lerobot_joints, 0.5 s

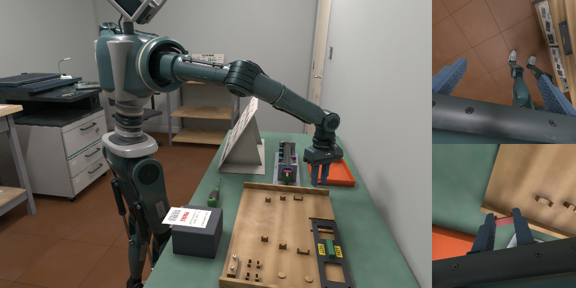R joints 84 81 -116 61 -74 62 82, 353 -657 66, 0 0 -100, -96 27 0, 27. L joints -31 114 31 121 107 -78 42, 367 328 270, 0 0 -100, 0 -100 0, 110. Torso joints 511. Base. Camera -460 -1138 532, 58 73 -35, 78 -62 -1
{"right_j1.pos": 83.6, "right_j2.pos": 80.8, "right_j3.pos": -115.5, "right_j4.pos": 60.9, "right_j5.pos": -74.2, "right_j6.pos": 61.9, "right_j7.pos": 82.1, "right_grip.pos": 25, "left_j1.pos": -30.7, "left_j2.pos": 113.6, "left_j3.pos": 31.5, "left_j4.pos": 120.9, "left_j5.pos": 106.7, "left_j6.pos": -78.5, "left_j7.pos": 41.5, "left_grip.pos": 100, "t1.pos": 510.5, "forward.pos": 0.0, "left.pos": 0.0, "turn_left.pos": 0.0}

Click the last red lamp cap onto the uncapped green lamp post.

{"right_j1.pos": 87.3, "right_j2.pos": 75.0, "right_j3.pos": -113.0, "right_j4.pos": 71.2, "right_j5.pos": -81.8, "right_j6.pos": 65.7, "right_j7.pos": 60.1, "right_grip.pos": 0, "left_j1.pos": -30.7, "left_j2.pos": 113.5, "left_j3.pos": 31.4, "left_j4.pos": 120.9, "left_j5.pos": 106.7, "left_j6.pos": -78.5, "left_j7.pos": 41.5, "left_grip.pos": 100, "t1.pos": 510.5, "forward.pos": -0.1, "left.pos": -0.1, "turn_left.pos": 0.0}
